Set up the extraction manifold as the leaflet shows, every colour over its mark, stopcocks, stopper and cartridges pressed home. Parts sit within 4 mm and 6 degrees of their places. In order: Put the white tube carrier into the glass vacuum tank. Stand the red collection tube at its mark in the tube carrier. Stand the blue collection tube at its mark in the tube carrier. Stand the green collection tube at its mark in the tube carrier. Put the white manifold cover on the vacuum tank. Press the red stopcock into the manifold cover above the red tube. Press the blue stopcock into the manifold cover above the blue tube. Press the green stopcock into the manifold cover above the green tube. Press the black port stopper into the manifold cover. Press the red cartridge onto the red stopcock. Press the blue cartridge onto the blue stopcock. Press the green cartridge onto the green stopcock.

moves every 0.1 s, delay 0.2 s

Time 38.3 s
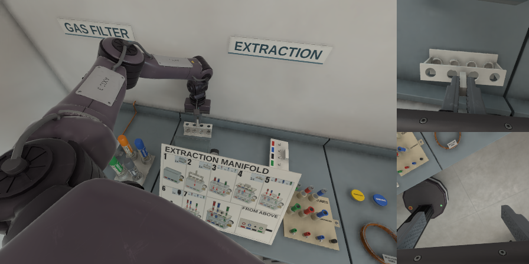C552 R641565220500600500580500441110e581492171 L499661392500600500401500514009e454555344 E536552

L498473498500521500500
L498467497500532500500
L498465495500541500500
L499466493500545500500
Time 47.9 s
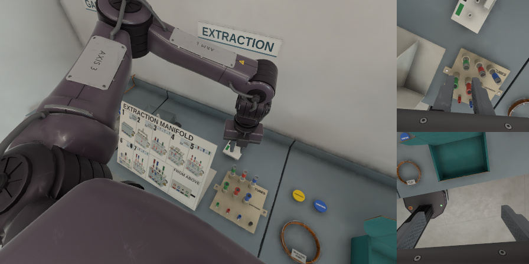C552 R640566220499600500580500441110e580492172 L533632333500600499599500483024e464534342 E536552

hold
hold
hold
hold
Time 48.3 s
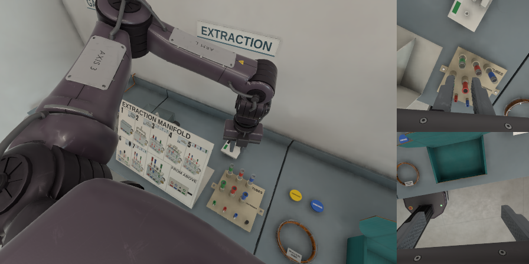C552 R640565220500600500580500441110e581492172 L533632333500600499599500483024e465534342 E536552

hold
L502502497500497500506
L504506495500492500500
L508512491500480500500
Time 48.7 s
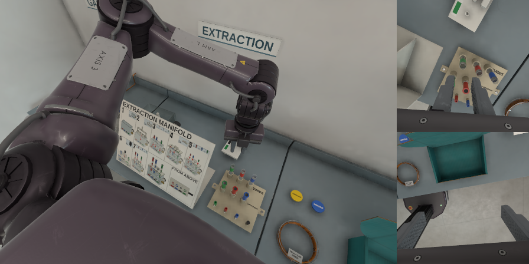C552 R641566220500600500580500441110e581492172 L534632332500600499599500485024e466535342 E536552

L512518488501468500500
L513521487501462500500
L513521488500459499500
L509524490500460499500e514522498
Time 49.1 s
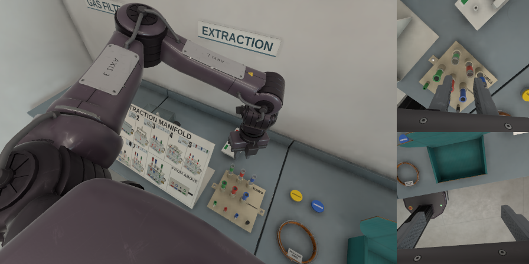C552 R641566220500600500580500441110e581492172 L539640327499600500596501528030e473542342 E536552

L504526494501464500500e512521498
R497498500 L501519497501476500500e508515499
L499511499500488500500
L498505500
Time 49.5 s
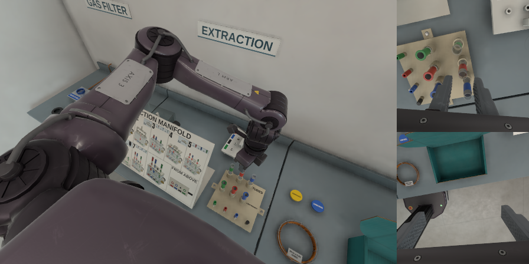C552 R640565220500600500580500441110e581492172 L542650324500600500570500571030e477550341 E536552

L498501500500499499500
hold
L499499499
hold
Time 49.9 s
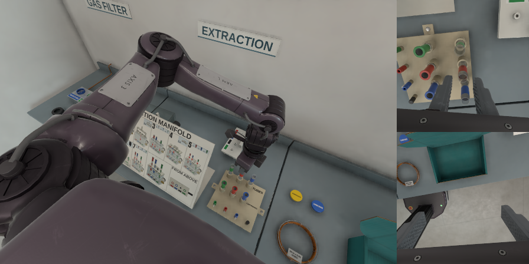C552 R640565220500600500580500441110e581492172 L542651325500600500567500574030e477552341 E536552

L498503500
L498507500
L498510500
L498511499
